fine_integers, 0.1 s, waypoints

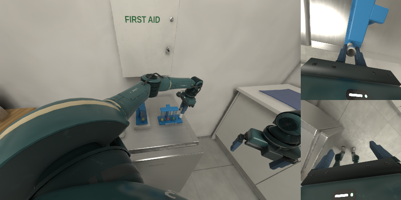R 512 -32 1005, 8 2 -100, 30 -95 1, 110. L 579 335 952, -18 11 -98, 53 85 0, 24. Base. Head 51 36. Camera 85 68 1411, 51 63 -58, 78 -63 0
51206,-3234,100531,-30954,-4815,-1273,11000,57868,33484,95229,-8065,-28291,-797,2371,0,0,0,8903,6199

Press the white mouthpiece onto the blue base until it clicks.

51178,-3199,100537,-30952,-4814,-1270,11000,57799,33521,95264,-8033,-28313,-812,1483,-13,28,-4,8830,6225
